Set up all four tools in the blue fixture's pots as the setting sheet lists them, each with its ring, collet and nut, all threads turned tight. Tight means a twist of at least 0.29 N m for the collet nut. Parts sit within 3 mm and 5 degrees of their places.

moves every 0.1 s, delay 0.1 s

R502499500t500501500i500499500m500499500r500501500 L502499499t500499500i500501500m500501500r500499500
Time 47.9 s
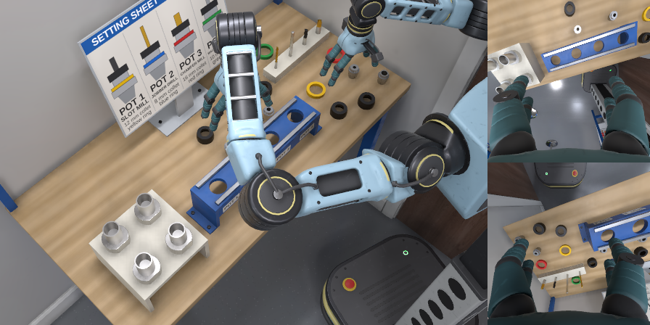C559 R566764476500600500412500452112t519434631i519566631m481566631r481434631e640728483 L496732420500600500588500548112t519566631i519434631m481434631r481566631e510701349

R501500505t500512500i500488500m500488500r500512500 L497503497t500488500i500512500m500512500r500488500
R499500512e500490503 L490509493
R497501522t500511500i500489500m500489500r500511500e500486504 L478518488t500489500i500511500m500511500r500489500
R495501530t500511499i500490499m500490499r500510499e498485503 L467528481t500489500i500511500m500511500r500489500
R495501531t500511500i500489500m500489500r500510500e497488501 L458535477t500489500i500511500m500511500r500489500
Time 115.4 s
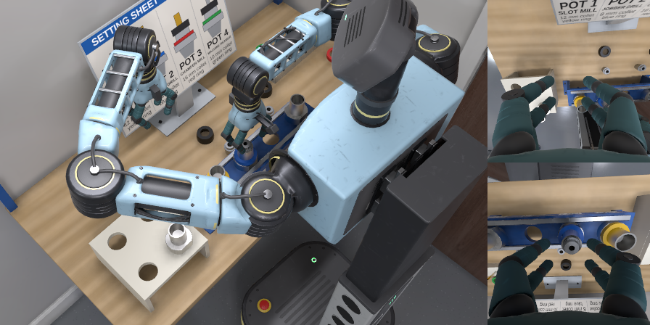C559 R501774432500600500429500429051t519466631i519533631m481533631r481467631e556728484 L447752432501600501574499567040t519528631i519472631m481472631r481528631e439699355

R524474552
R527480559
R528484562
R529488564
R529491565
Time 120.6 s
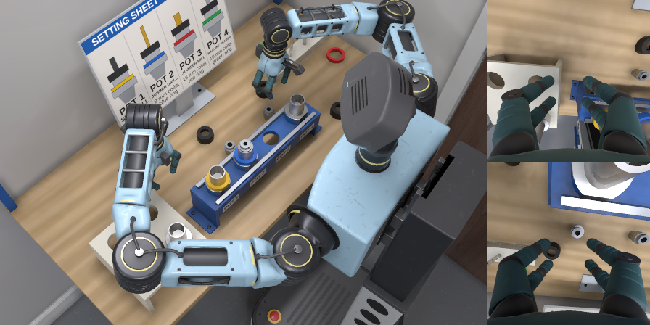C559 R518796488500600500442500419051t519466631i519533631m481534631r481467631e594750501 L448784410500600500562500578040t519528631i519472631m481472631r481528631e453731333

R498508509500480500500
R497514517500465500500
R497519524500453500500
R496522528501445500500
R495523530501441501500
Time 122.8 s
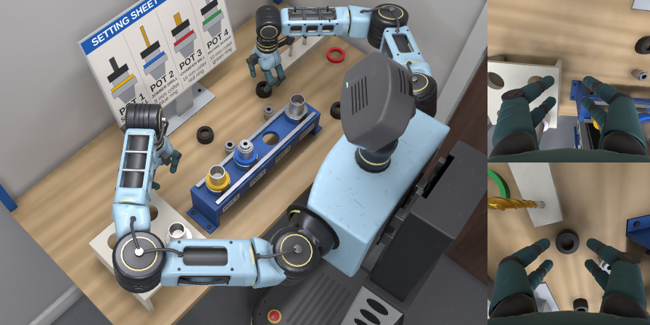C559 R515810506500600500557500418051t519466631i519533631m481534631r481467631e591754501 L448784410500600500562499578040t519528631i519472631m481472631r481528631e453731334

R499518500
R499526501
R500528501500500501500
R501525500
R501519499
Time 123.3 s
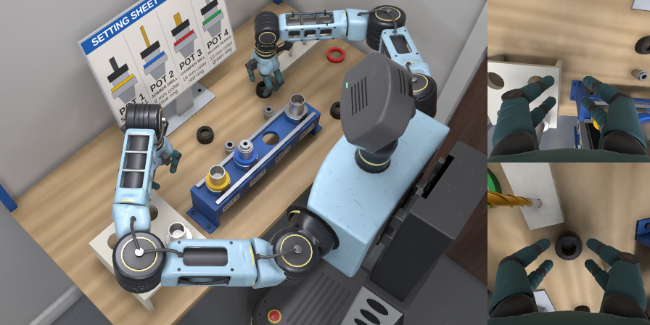C559 R514817506500600500557500418051t519466631i519533631m481534631r481467631e590755500 L448784410500600500562499578040t519528631i519472631m481472631r481528631e453731334

R500511499
hold
hold
R501500500
hold
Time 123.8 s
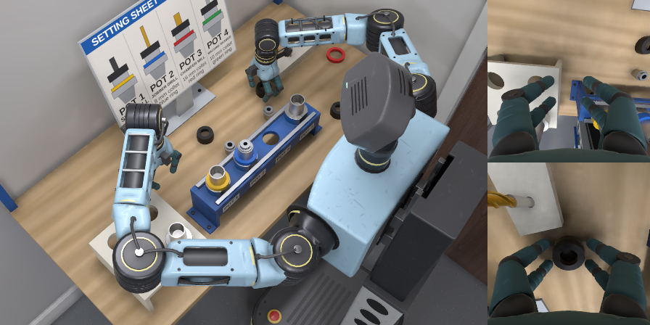C559 R514823506500600500557500418051t519466631i519533631m481534631r481467631e590757500 L448784410500600500562499578040t519528631i519472631m481472631r481528631e453731334

hold
R501499499500499500500t500505500i500495500m500495500r500505500
hold
Rm500495500
R500499499500499500500t500504500i500496500m500495500r500505500
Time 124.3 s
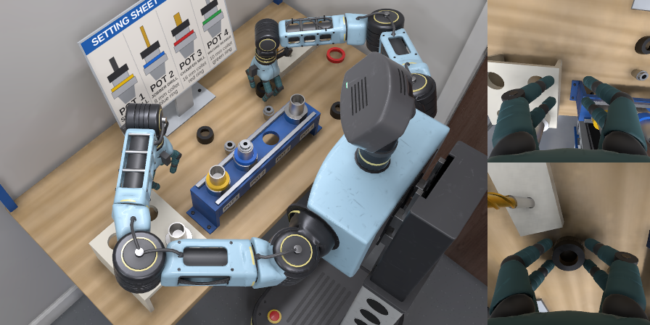C559 R514823507500600500557500418044t519470631i519530631m481530631r481470631e590757500 L448784410500600500562499578040t519528631i519472631m481472631r481528631e453731334

Rt500504500i500496500m500495500
R500499499500499500500t500504500i500496500m500495500r500504500
Rt500504500i500496500m500495500r500504500
R501500500500499500500t500499500i500501500m500495500r500504500
Rm500501500r500501500
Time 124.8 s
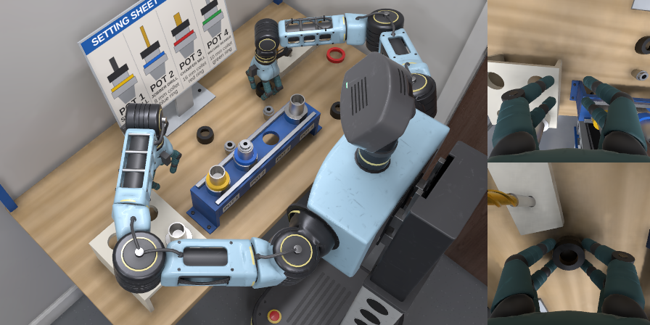C559 R514822506500600500558500419036t519474631i519526631m481524631r481475631e590757500 L448784410500600500562499578040t519528631i519472631m481472631r481528631e453731334

R501498499500499500500t500504500i500494499m500494499r500505499
R501491499t500508498i500488497m500489496r500511497
R500482497500498500500t500505499i500492499m500492498r500507498
R499468492500492500500t500505499i500492499m500492498r500509498
R498458484500485500500t499506499i500490498m500490498r500510498
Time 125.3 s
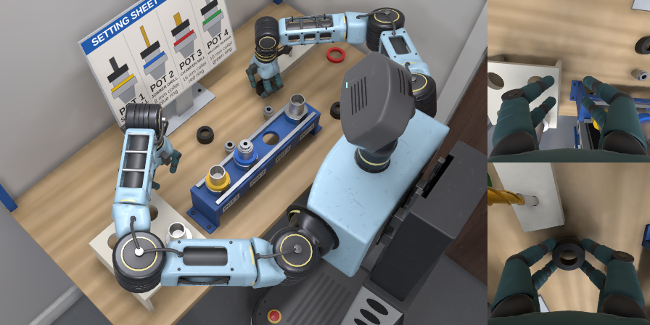C559 R514820506500600500560500420034t519475631i519525631m481523631r481476631e590757500 L448784411500600500562499578040t519528631i519472631m481472631r481528631e453731334

R496452474500480500500t499507498i500488497m500488497r500512497
R495452466500477500500t500508498i500486496m500487496r500513496
R493454459500475500500t500509497i500485495m500485495r500515495
R493457454500474499500t500510497i500484495m500484494e483487500
R492460451500474499500r500515495e481486500
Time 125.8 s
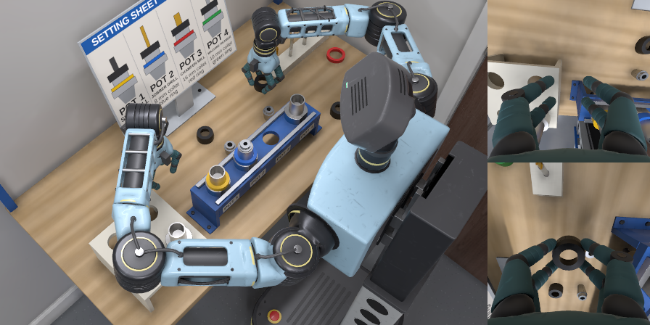C559 R512802495499600500580501440033t519476630i519525631m481522631r481477631e589752501 L448784410500600500562499578040t519528631i519472631m481472631r481528631e453731334

R491463449500475499500m500485495
R491465448499475500500
R491466447499475500500
R491468446499474500500
R491469445500474500500
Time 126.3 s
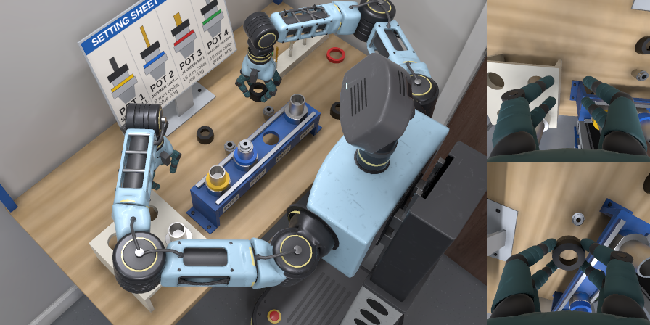C559 R508787475500600500596500471032t519476630i519524631m481522631r481477631e581747500 L448784410500600500562499578040t519528631i519472631m481472631r481528631e453732334

R491470444500474500500e465478490 Le500499501
R491471444500475500500e464476487
R491473443499475500500e463475484
R491474443499475500500e465472482
R491477443499475500500e463475478
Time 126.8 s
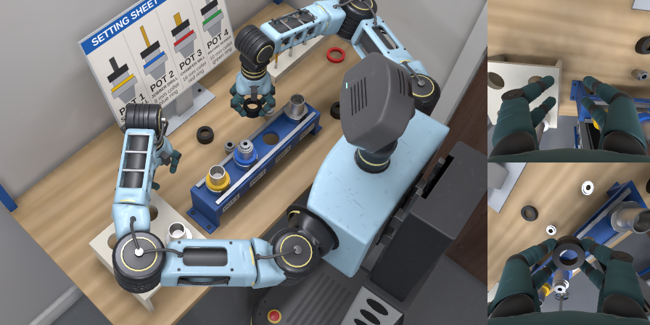C559 R504776453500600500600500506032t519476630i519524631m481522631r481477631e567739496 L448784410500600500562499578040t519528631i519472631m481472631r481528631e453731334

R491481444499476500500e464479476
R492491449500478500500
R494501457500481500500
R496514471499486500500
R499522483499491500500
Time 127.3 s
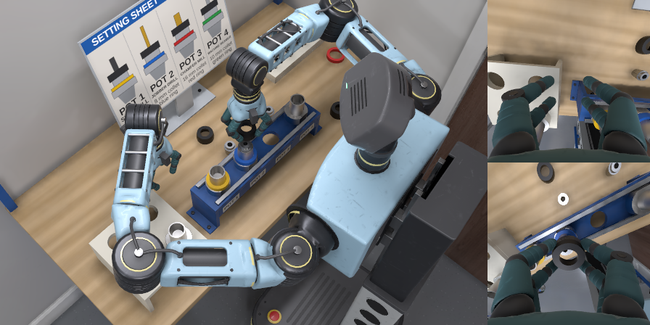C559 R500771432500600501593500536032t519476630i519524631m481522631r481477631e553732487 L448784410500600500562499578040t519528631i519472631m481472631r481528631e453731334

R500523493
R501518498
hold
R501504500
hold
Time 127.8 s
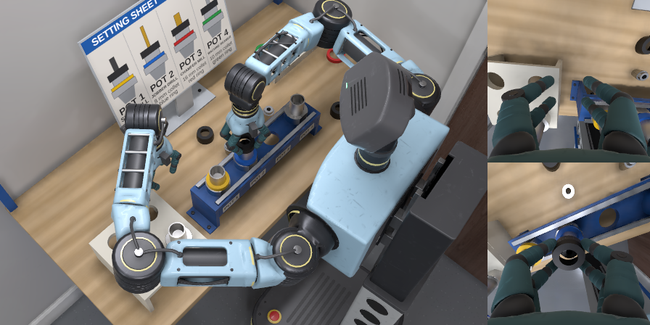C559 R500779429500600500591500542032t519476630i519524631m481522631r481477631e550736486 L448784410500600501562499578040t519528631i519472631m481472631r481528631e453731334

hold
hold
R502499500
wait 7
R502500500
R502501500
R502502500
R502504500
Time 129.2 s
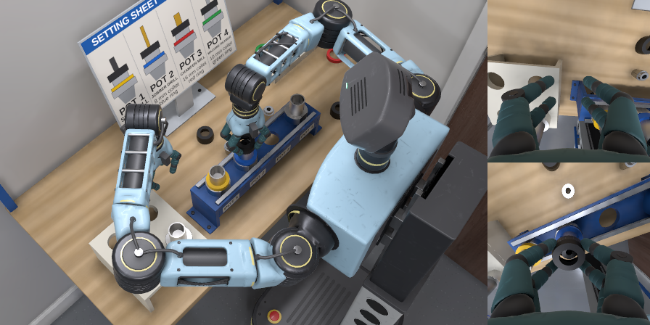C559 R500779429500600500591500541032t519476630i519524631m481522631r481477631e550736486 L448784410500600501562499578040t519528631i519472631m481472631r481528631e453731334

R502506500
hold
R501503500
R501501500501500501500
hold
